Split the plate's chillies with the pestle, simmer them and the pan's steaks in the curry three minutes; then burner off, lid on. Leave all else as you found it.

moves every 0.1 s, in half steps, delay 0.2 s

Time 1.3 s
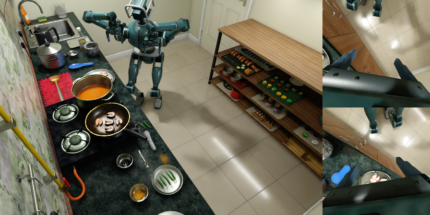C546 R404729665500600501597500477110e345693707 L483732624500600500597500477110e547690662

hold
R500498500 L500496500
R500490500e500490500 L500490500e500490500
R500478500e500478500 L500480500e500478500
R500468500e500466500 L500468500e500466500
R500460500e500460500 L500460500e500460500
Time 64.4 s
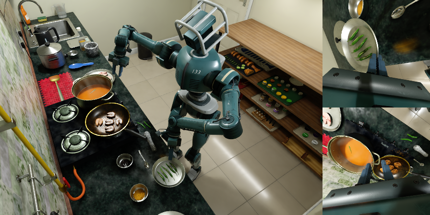C546 R432697511476596489591519464030e444668588 L513752401488583446516555582003e576672394

hold
hold
hold
hold
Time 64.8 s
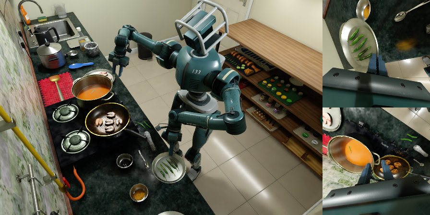C546 R432697511476596489591519464030e444668588 L513746401489583446516555582003e577669394

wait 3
L495472504500506500500
L489440509502514499500
L485418513502518499500
L485412516502520499500
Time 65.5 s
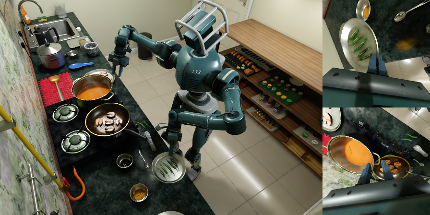C546 R432697511476597489591519464030e444668588 L512742402487584447519555581003e579666395

L485408516502520499500e522452513
L483408514502520499500e520454514
L483408514502520499500e519460513
L479412518502522499500e512466514
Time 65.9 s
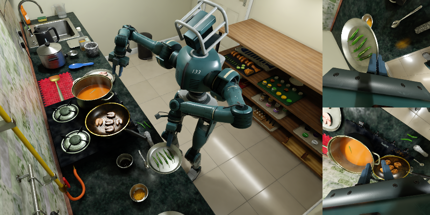C546 R432697511476597489591519464030e444668588 L509723405481585450531553579004e584657397

L461436534502522499500e483470514
L443462550500524500500e453476517
L430484560500522500500e435482517
L429498564500522500500e428490518
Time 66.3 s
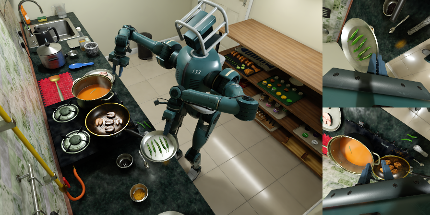C546 R433697511476596489591519464030e444668588 L503708411474586456544551574003e581651400

L427504566500522503500e426494522
L427504566500520503500e427496526
L427504566498520501500e428498530
L427502566498522501500e431500533
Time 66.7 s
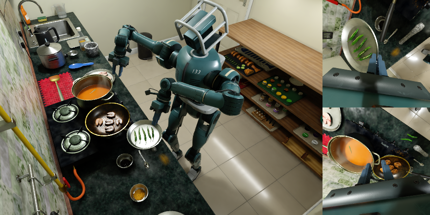C546 R432697511476596489591519464030e444668588 L487707425467586461555552566003e565649405

L427502566500522503500
L429502564500520503500
L427502566498520504500
L427502566497522503500
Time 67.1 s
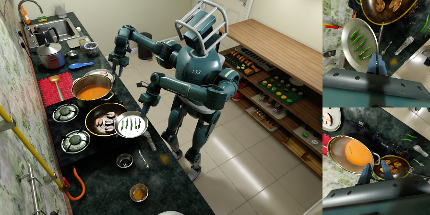C546 R432697511476596489591519464030e444668588 L472708439461585466564552556003e550650413

L427502566497522503500
L430500563498520504500
L438502557498518504500
L450500546498514504500
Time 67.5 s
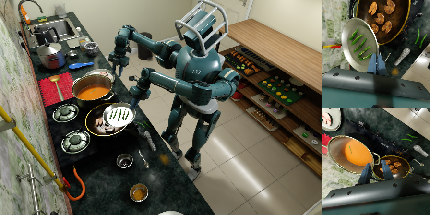C546 R432697511476596489591519464030e444668588 L456708453455584471571554545003e537653422

L473500526498508501500
L491500508
hold
hold
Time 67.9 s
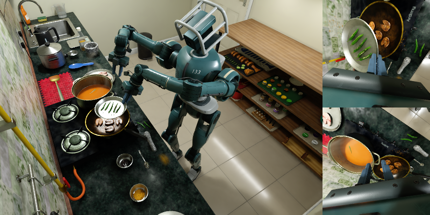C546 R432697511476596489591519464030e444668588 L448709461451584474575555538004e532654428

L500498500
L500498500500500503500
B500499500
B499496499
